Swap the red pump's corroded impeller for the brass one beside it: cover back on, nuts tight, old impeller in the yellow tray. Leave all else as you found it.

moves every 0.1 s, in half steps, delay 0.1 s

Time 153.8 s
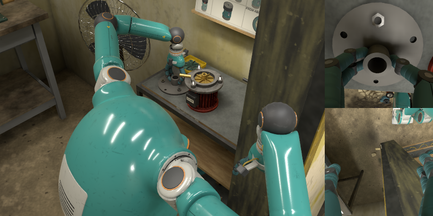C541 R554681379500600499447501584126t500425646i512574647m488574647e548658314 L507745579500600500573500431032t500524645i512475646m488475646e438665565

L500488500
L500476500
L502466500
L502458498
L500440498
L502422500
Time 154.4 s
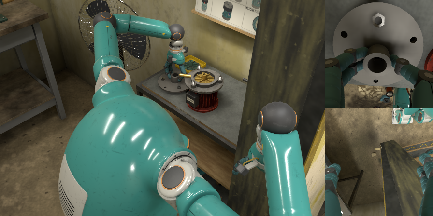C541 R554681379500600499447501585126t500425646i512574647m488574647e548658314 L507739579500600500572500431032t500524645i512475646m488474646e436663564

L502406500
L500394498
L500388498
L503390496
L513396486e515478497
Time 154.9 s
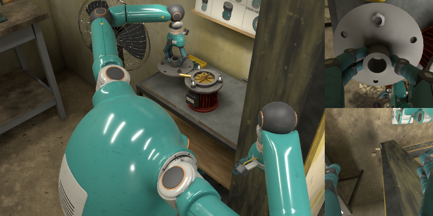C541 R554681379500600499447501584126t500425646i512574647m488574647e548658314 L507714579501600500572500431032t500524645i512475646m488474646e435658562

L526408470e529478499
L546440445e544486504
L561472428500502502500e554492505
L569492421500504500500e564496505
L569496419500504500500e569496502
